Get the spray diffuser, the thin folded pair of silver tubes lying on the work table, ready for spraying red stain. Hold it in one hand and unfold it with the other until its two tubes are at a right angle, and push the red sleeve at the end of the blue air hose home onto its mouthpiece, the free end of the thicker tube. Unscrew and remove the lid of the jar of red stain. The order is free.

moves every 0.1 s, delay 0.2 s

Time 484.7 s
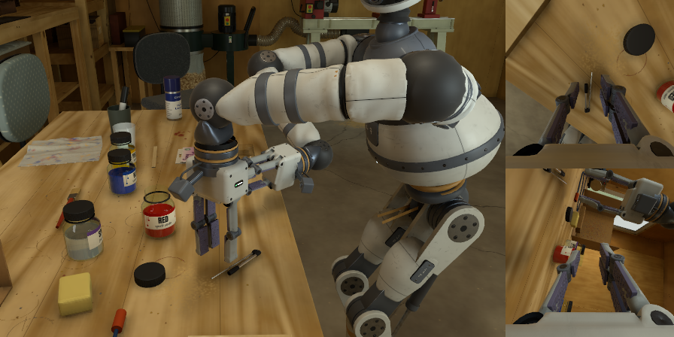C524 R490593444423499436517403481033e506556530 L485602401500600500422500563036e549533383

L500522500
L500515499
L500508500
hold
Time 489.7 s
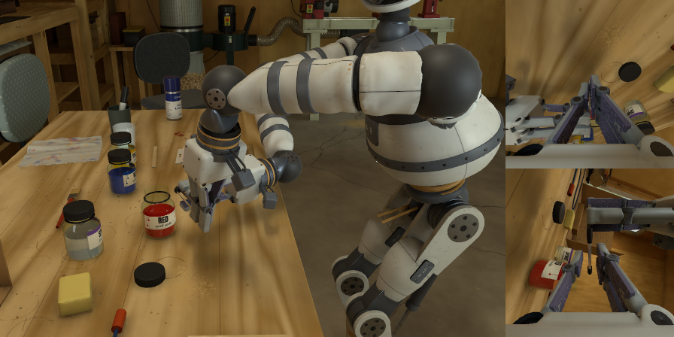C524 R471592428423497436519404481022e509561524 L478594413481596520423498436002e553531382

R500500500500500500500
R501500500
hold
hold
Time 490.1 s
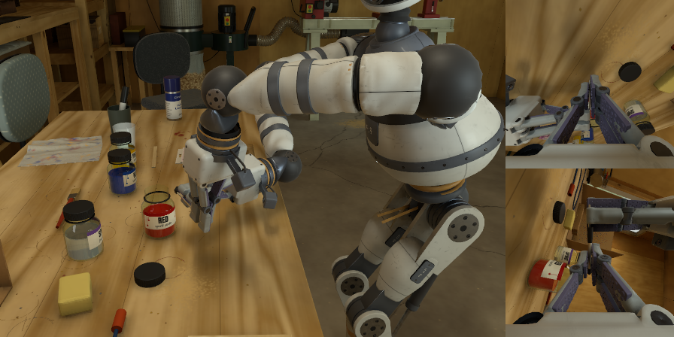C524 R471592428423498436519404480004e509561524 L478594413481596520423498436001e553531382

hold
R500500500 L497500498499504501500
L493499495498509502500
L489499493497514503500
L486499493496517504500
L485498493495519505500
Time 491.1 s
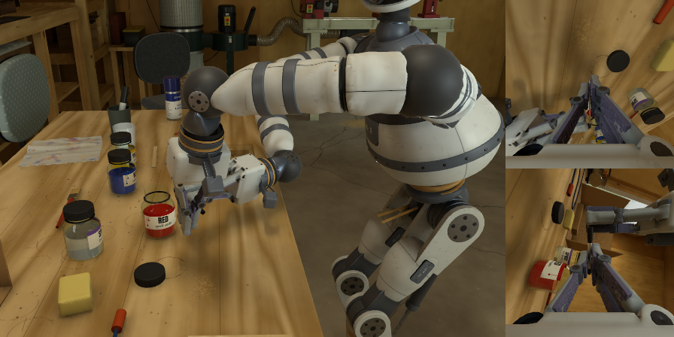C524 R471592428423497436519404481004e509561524 L471593410481596520406489467002e547531385

L483496498495520505500
L483496499495520505500
L483496500496520505500
L483496502496520505500
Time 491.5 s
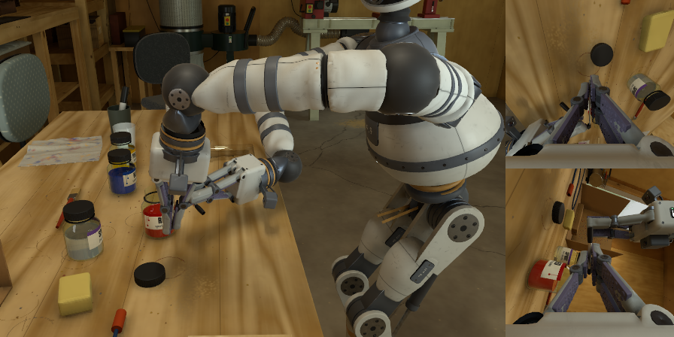C524 R471592428423497436520404481004e509561524 L464592409482596520402482495002e541531388

L483496503496520505500
L484496504495519505500
L484495505495520505500
L485495506496520505500
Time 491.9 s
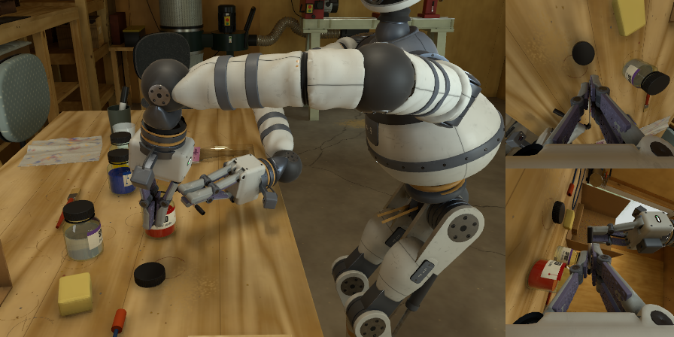C524 R471592428423497436520404481004e509561524 L458590410482596520405477523002e535532393

L485495507496520505500
L486495508496520505500
L486495510496520505500
L488495510496519505500
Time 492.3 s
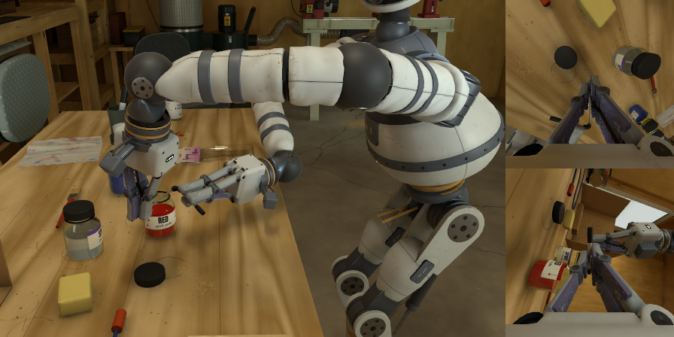C524 R471592428423497436520404481004e509561524 L452589412482596520417474549002e529533398

L489496510496519505500
L491496509496516504500
L493497507497512503518
L496498504499507502500
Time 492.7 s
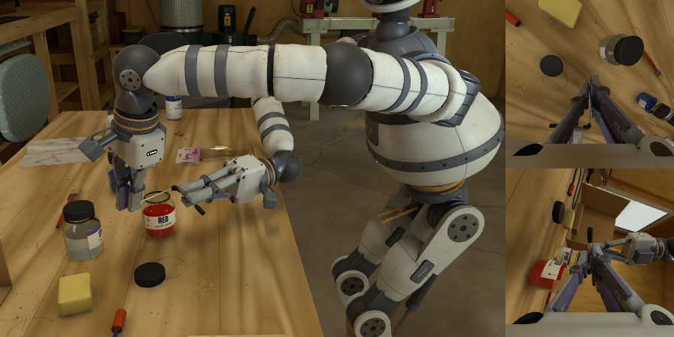C524 R471592428423497436520404481004e509561524 L447587416481596520434473570002e525533403

hold
hold
hold
hold
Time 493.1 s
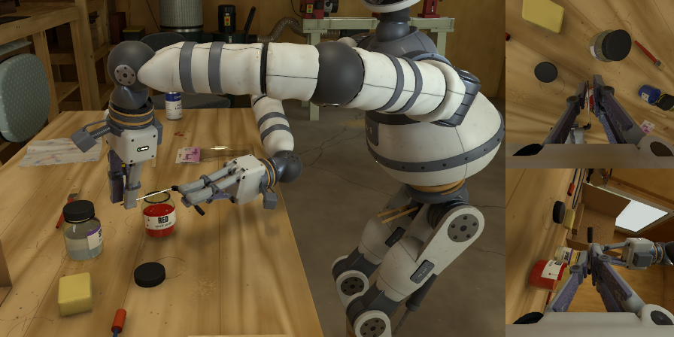C524 R471592428423498436519404480004e509561524 L446586418481596520441472576024e525533404

hold
hold
L503492495500499500500
L505487487499497499505
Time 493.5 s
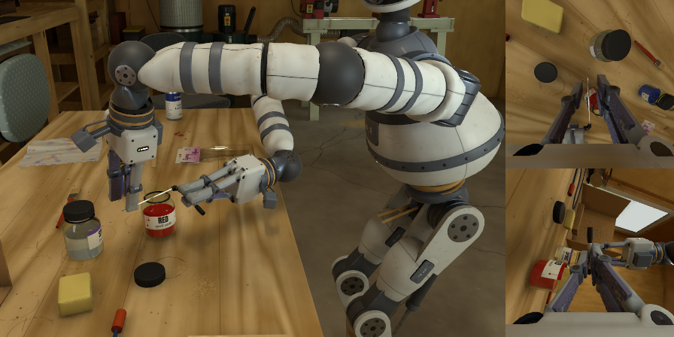C524 R471592428423498436519404480004e509561524 L446586418481596520441472576024e525533404

L507491473499487497500
L507502460499477495509
L507513452500469494500
L506519451499467494510
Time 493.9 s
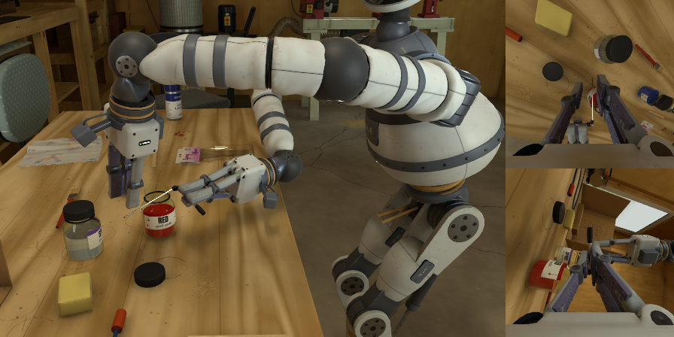C524 R471592428423498436519404480004e509561524 L448583411481597517433474569024e527532402

L506521452499467495500
L505522453498467496500
L505523453498468497500
L504521458498470498500
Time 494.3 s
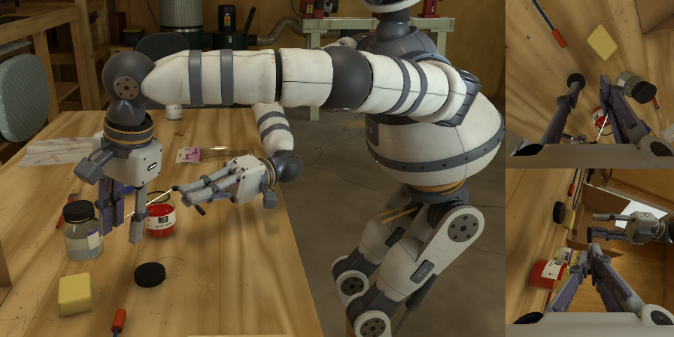C524 R471592428423498436519404480004e509561524 L450590392483598509408481534034e526536401

L504517465498476499500
L502513475498482499500
L501508486498490500500
hold
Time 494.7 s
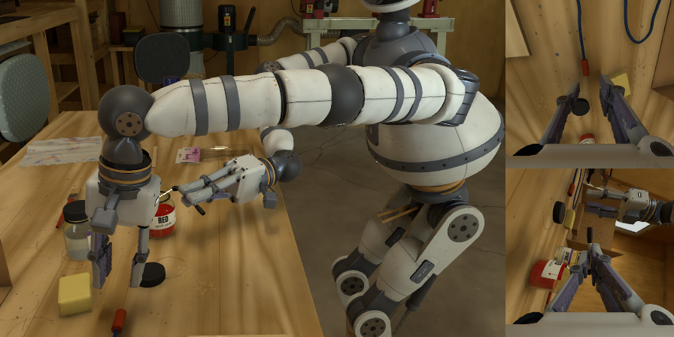C524 R471592428423498436519404480004e509561524 L452598377484599501401484499034e523542403

hold
hold
hold
hold
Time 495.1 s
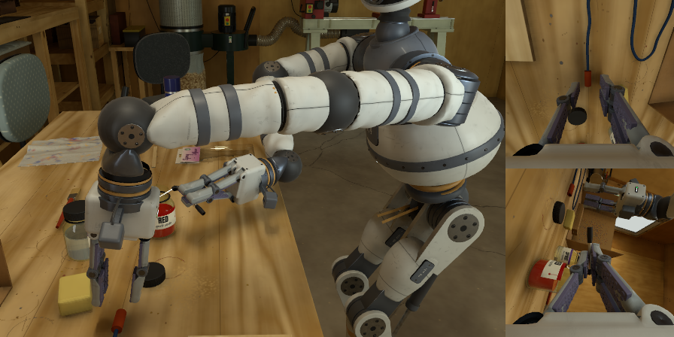C524 R471592428423498436519404480004e509561524 L452599375484599499402484493034e524542403

hold
L498508500500500500495
L498517499500501500492
L497524499
L498524499
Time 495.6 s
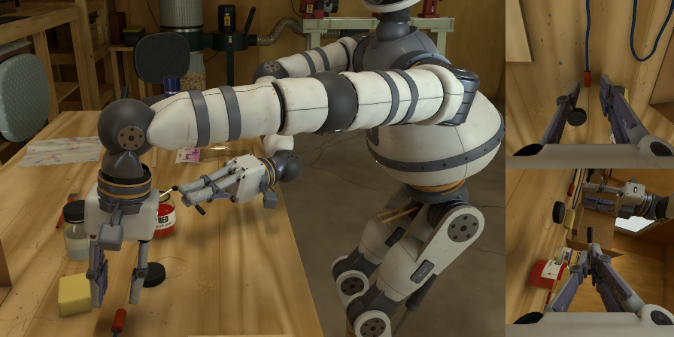C524 R471592428423498436519404480004e509561524 L452602374484599499402484493034e522545404

R500500500 L499521499
L499515500500500501500
L500508500
hold
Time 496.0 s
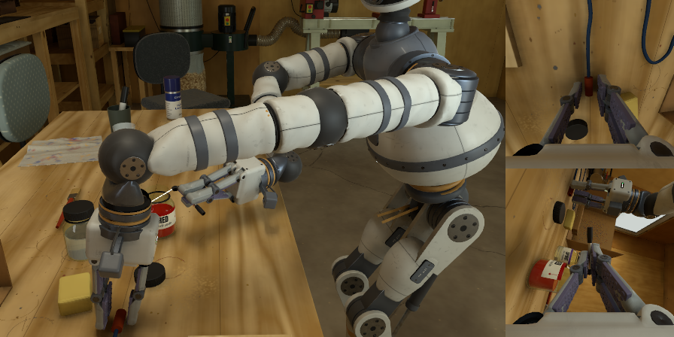C524 R471592428423498436519404480004e509561524 L451610374483599499402483494026e521550406

hold
L500500499500500500474
hold
hold
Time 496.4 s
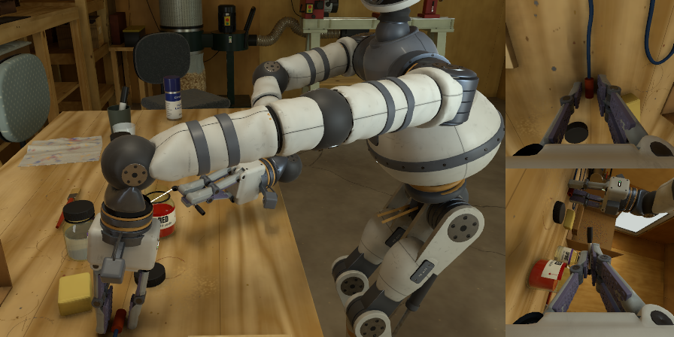C524 R471592428423498436519404480004e509561524 L451611374483599499402483494026e522549404

hold
hold
hold
hold
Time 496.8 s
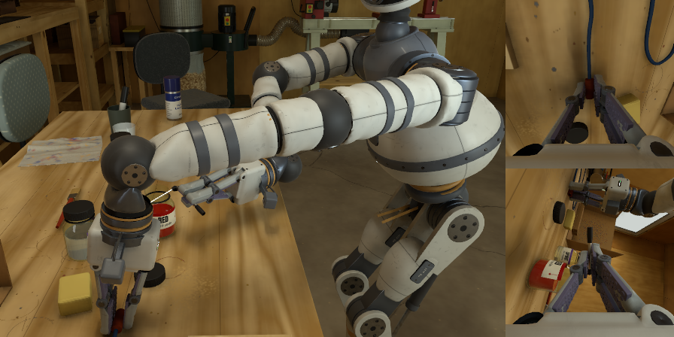C524 R471592428423498436519404480004e509561524 L451611374483598499402483494014e522549404

hold
L500493500
L501486501
L505477506502496500500
L511473513505492500500
L521475521507488500500
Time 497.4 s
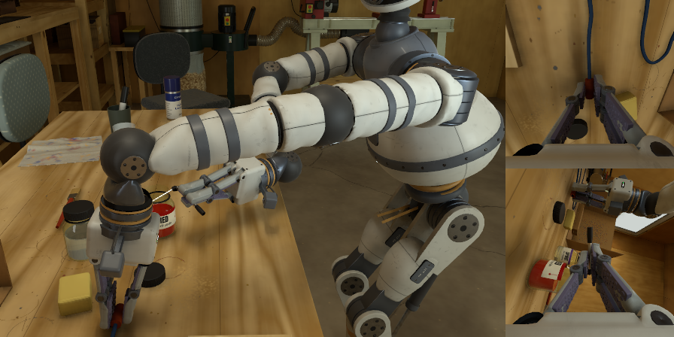C524 R471592428423498436519404480004e509561524 L452606375483598499402483492014e524545402

L529481528509485500500
L534488533511483499500
L535491534512483498500
L534493535512482498500
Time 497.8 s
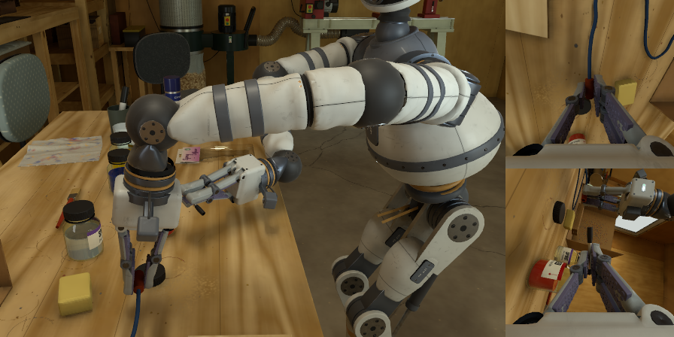C524 R471592428423497436520404480004e509561524 L461598384481598505405483472014e539535389

L534494535511482497500
L533495536511483497500
L531495536511484497500
L526495535509486497500
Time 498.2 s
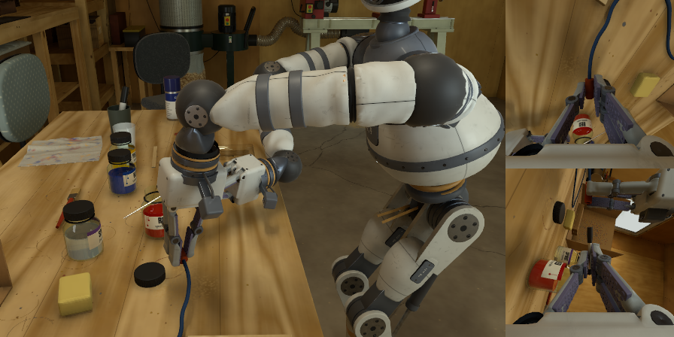C524 R471592428423497436519404480004e509561524 L474596398480597513415490449014e552533381

L520495533507489497500
L508496527
L500497519
L497499510501500499500
